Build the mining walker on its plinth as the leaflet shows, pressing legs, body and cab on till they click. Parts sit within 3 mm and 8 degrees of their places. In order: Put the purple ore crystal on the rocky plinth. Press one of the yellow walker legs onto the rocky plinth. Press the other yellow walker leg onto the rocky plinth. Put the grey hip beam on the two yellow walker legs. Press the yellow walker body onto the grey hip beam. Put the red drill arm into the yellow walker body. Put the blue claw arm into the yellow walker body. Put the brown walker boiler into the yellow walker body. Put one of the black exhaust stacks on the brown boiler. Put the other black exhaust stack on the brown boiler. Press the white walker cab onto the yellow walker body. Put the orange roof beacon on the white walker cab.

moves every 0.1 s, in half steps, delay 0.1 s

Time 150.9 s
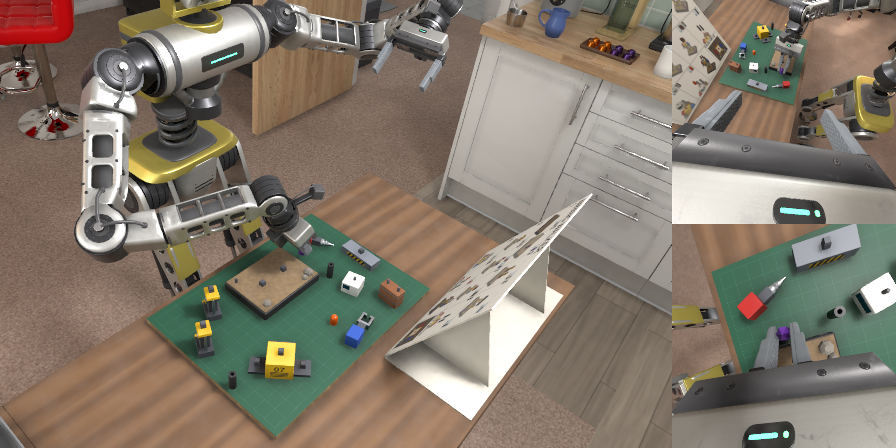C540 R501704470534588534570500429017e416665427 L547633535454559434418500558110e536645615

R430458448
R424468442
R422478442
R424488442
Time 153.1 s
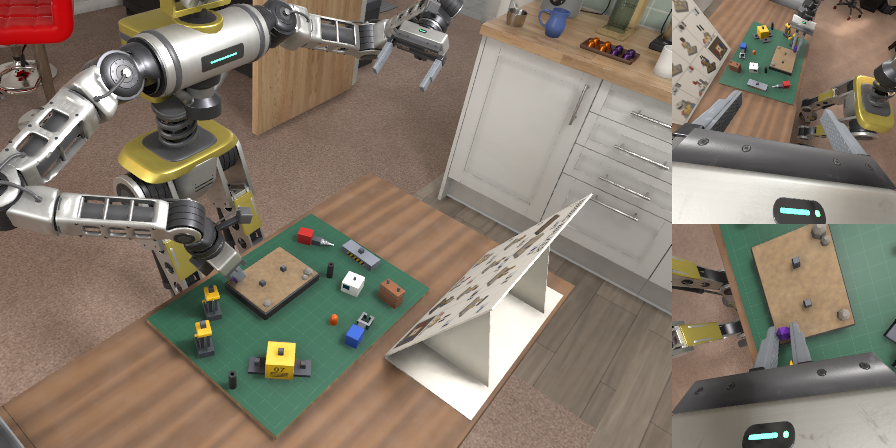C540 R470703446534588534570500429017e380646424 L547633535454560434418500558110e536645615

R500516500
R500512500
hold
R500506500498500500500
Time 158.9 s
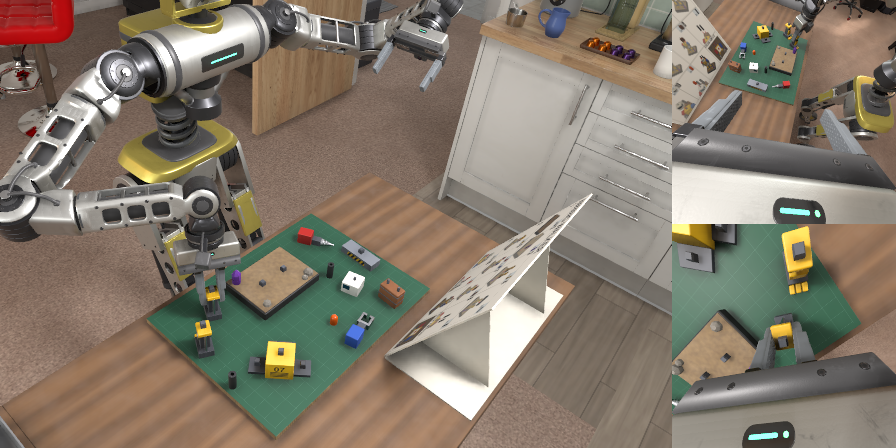C540 R460704428508598480407500463023e385652424 L547633535454560434418500558110e536645615

R502460502500498500500
R506438506500496500500
R514424510500490500500
R534428522500480500500
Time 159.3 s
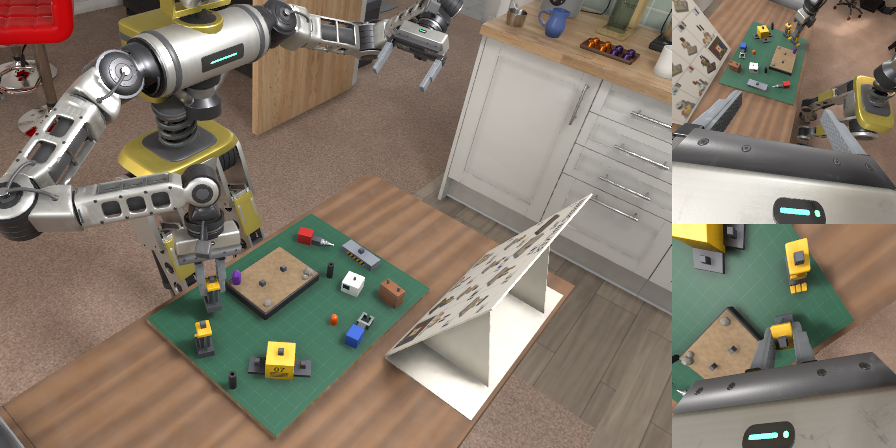C540 R461696429508598481408500462023e386650422 L547633535454560434418500558110e536645615

R550444534500470500500e566500486
R558464540500466500500e568488484
R558482540500464500500e566486488
R558498540500466500500e564500496
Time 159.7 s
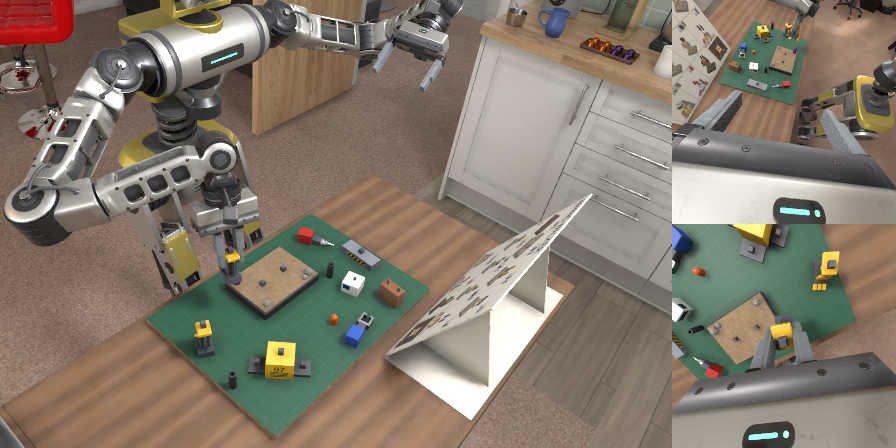C540 R470683435512598483417500444023e399649419 L547633535454560434418500558110e536645615

R554512538500468500500e554512502
R542530528500476500500
R528544518500484498500
R512542510500492498500
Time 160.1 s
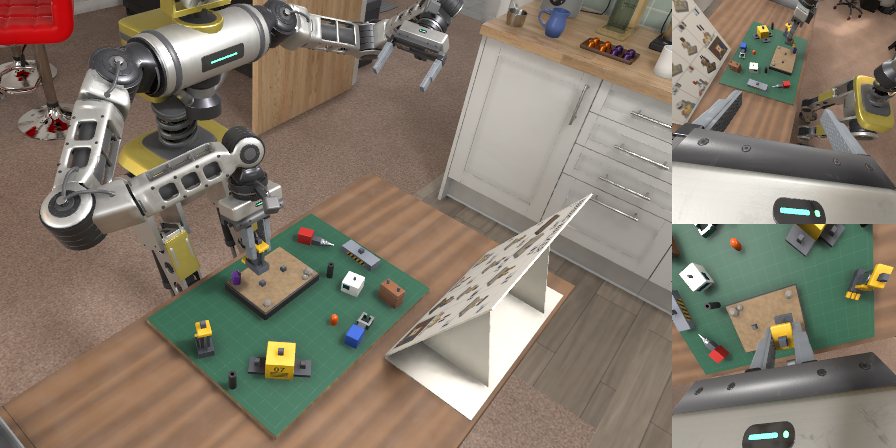C540 R481686443515598486432499426023e411650420 L547633535454560434418500558110e536645615

R504530504
R500518500500498500500
R500508500
hold
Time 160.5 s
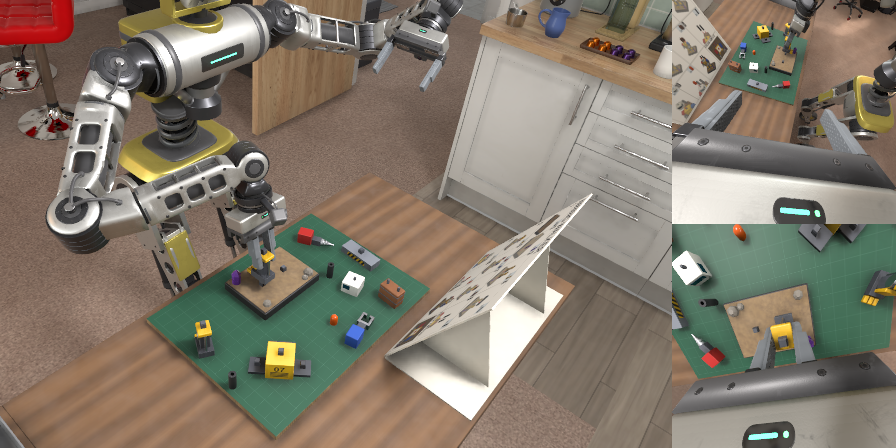C540 R483693444516598486436500424023e411653421 L547633535454560434418500558110e536645615

R500500500
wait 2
R500506500500502500500
R500510500
R500512500
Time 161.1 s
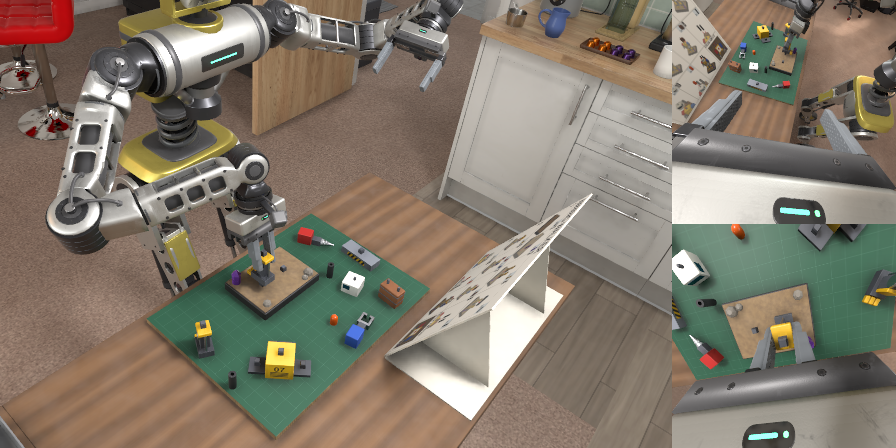C540 R483694444516598486435500424023e411654421 L547633535454560434418500558110e536645615

R500510500
R500510500
R500510500
R500514500
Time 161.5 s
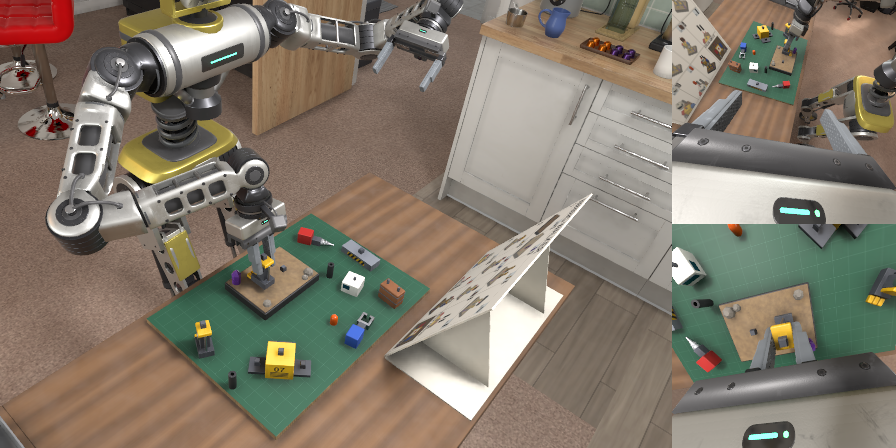C540 R483696444516598486435500424023e410654421 L547633535454560434418500558110e536645615

R500516500
R500510500
hold
R500506500502500500500
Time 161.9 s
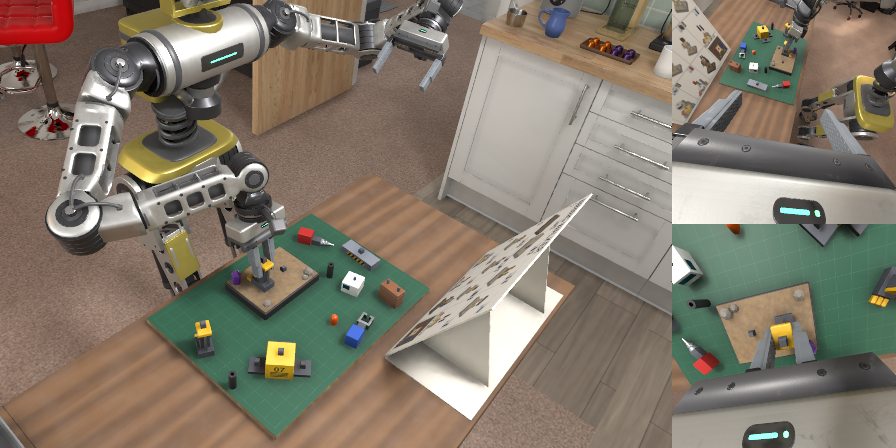C540 R483698444516598486435500424023e410655422 L547633535454559434418500558110e536645615

hold
hold
R500514500
R502524498
R502532498
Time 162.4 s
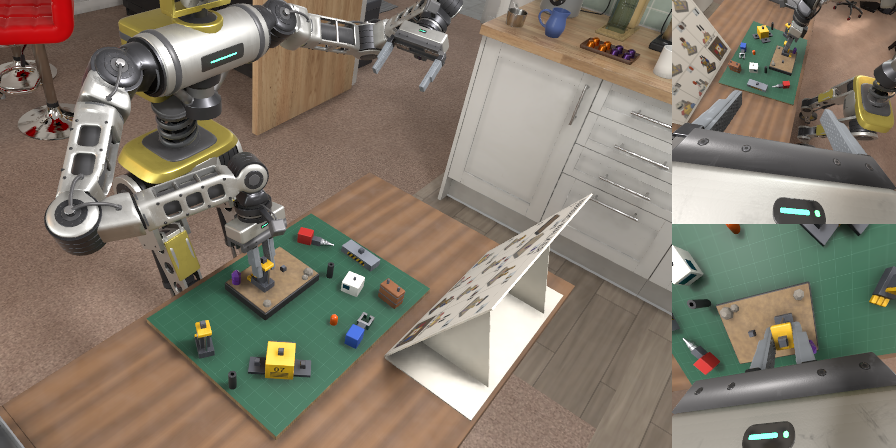C540 R483698444517598486435500424023e410655422 L547633535454559434418500558110e536645615

R504538498
hold
hold
R502528498
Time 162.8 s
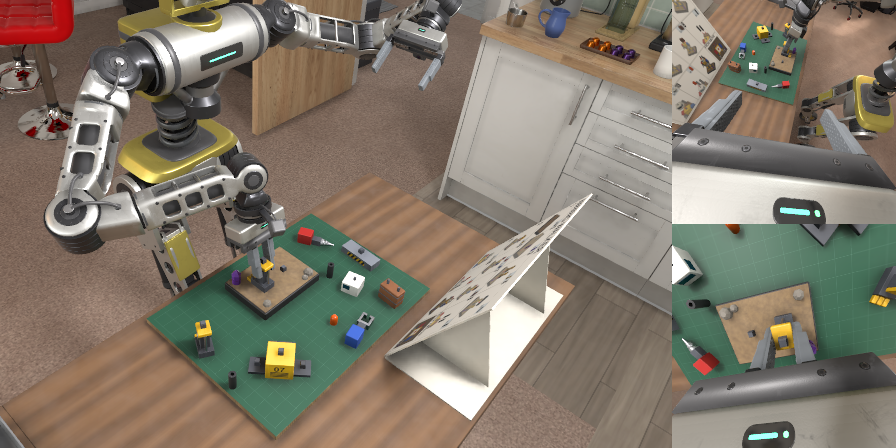C540 R483698444517598486435500424023e409655422 L547633536454559434418501558110e536645615

R502520500
R500512500
R500508500
R500506500
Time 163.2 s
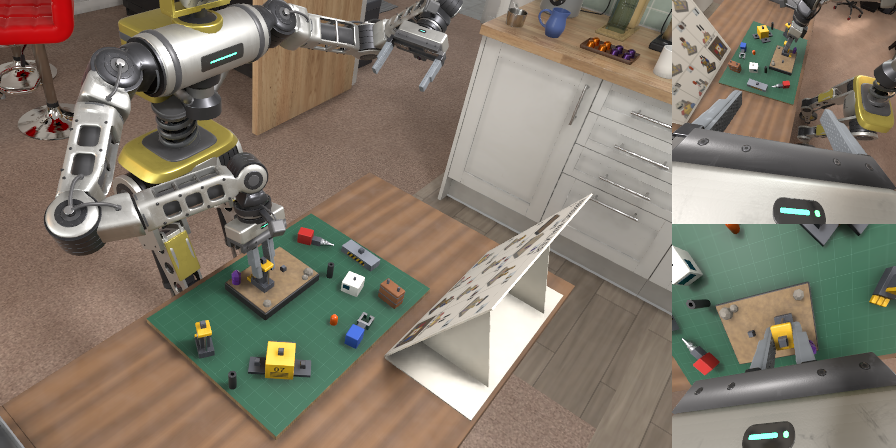C540 R483698444517598486435500424023e409655422 L547633535454560434418500558110e536645615

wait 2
R500500500
R500496500
R500494502
hold
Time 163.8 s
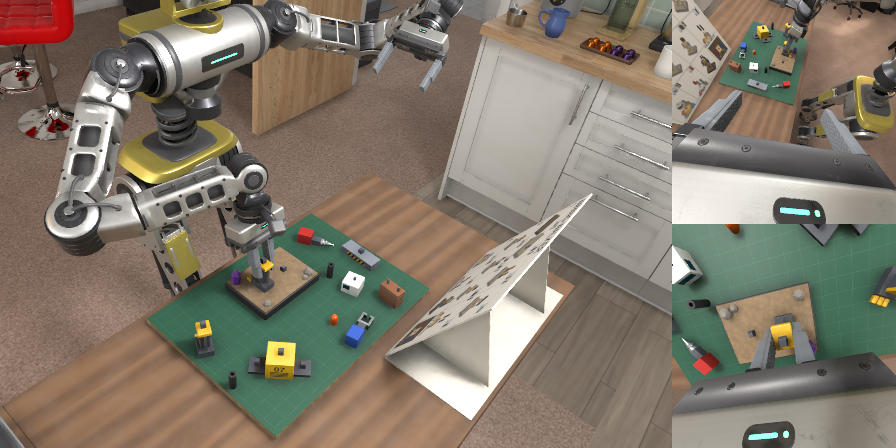C540 R483698444516598487435500424023e409655422 L547633535454560434418500558110e536645615

hold
R502496500
R502496500500500500523
hold
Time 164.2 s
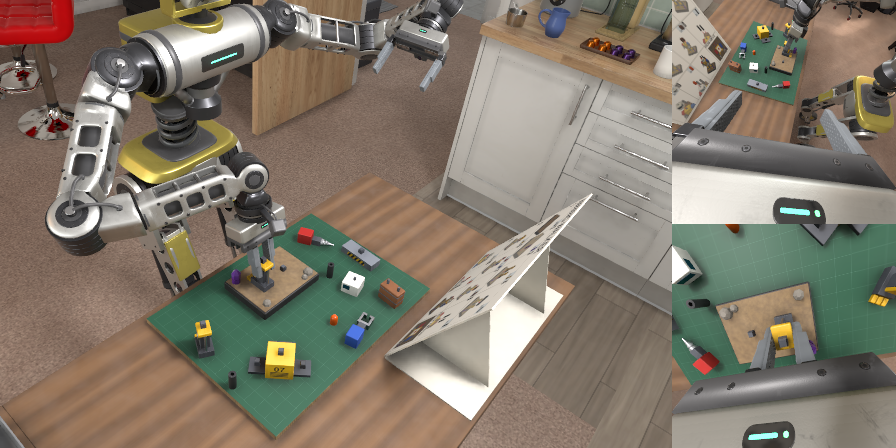C540 R483698444516598487435500424024e410655422 L547633535454560434418500558110e536645615

hold
R498502500
R498500500
R498484500
R498462498
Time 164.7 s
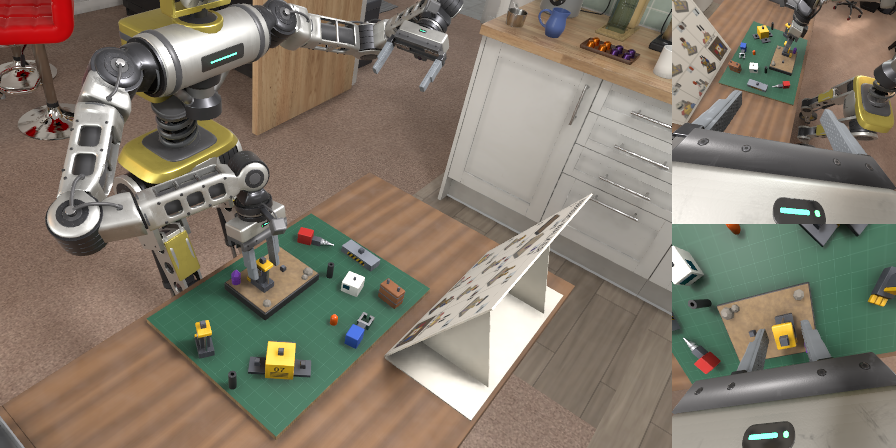C540 R483698444516598486435500424046e410655422 L547633535454560434418500558110e536645615

R494442490498504498500
R486434476496510496500
R472446452494518492500
R460468432490526490500
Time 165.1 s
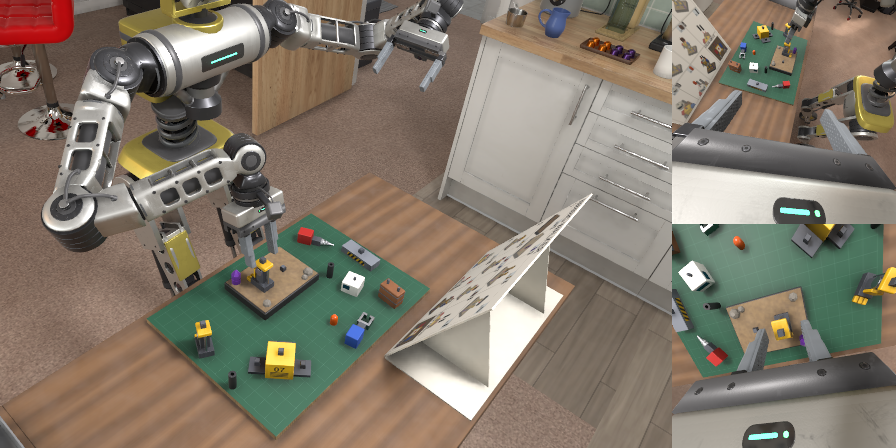C540 R482686442517597484432500426046e410651420 L547633535454559434418500558110e536645615

R456488422488530490500
R454502420486530490500
R452510422486530490500
R452514422486530492500
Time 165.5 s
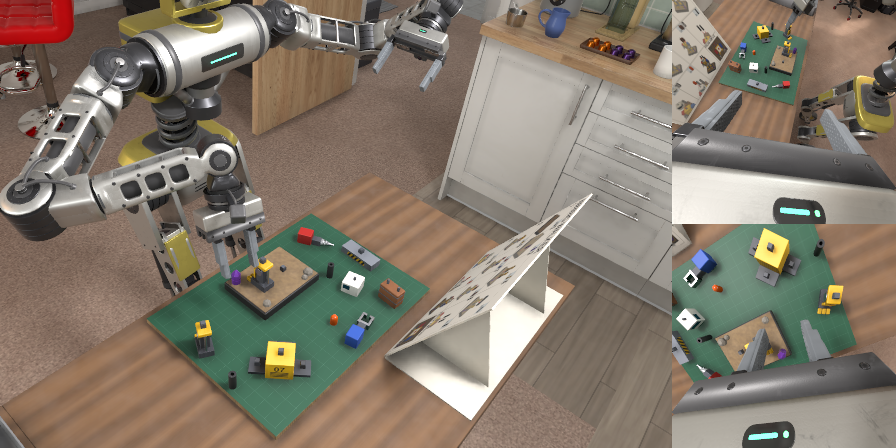C540 R472682426520594472418500442046e394645419 L547633535454559434418500558110e536645615

R456518428486526494500
R462520438486522494500
R472520454490518496500
R482518470494512498500
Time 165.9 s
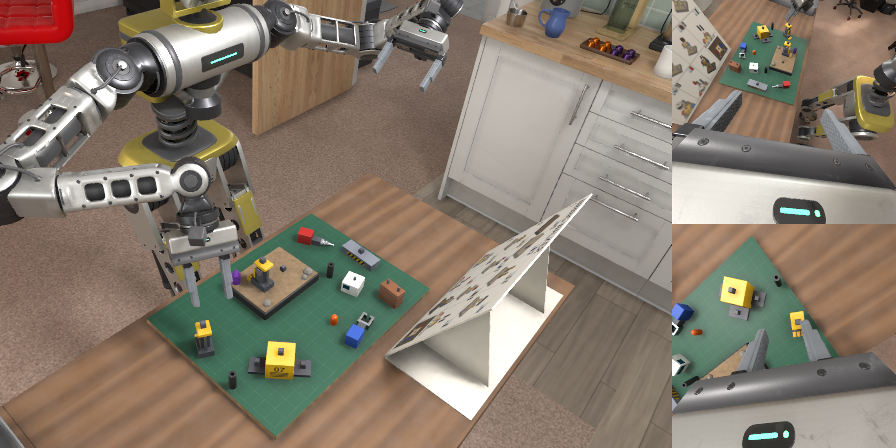C540 R463686410518589459408500460046e382640421 L547633535454559434418500558110e536645615

R492514486
R496508496498502500500
hold
hold
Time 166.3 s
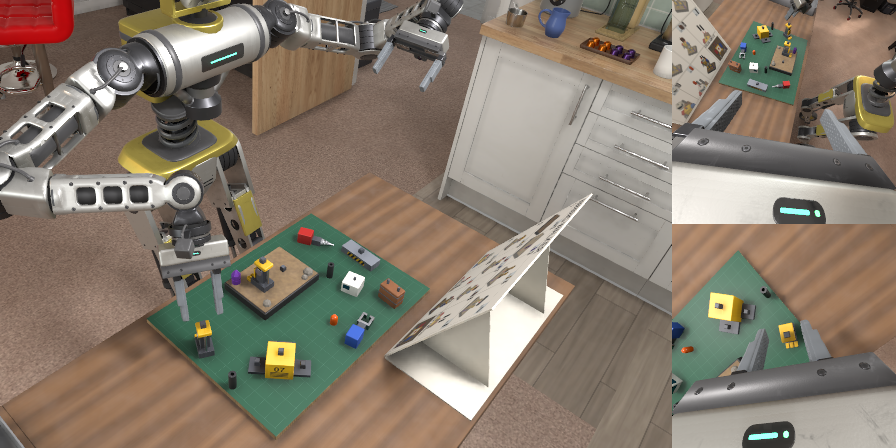C540 R460689406517588455406500465046e379639422 L547633535454560434418500558110e536645615

hold
R500514500
R500532500
R500546500
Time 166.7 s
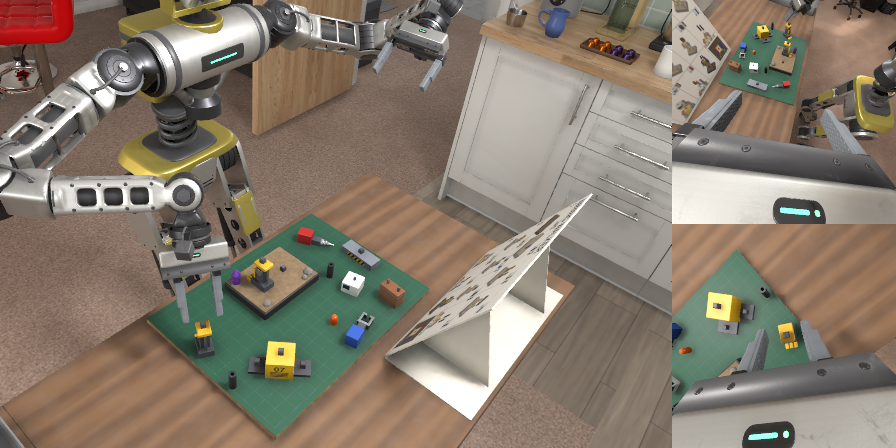C540 R460691406517588455406500465046e379640422 L547633535454560434418500558110e536645615

R500550500
R500546502
R500536502
R500522500
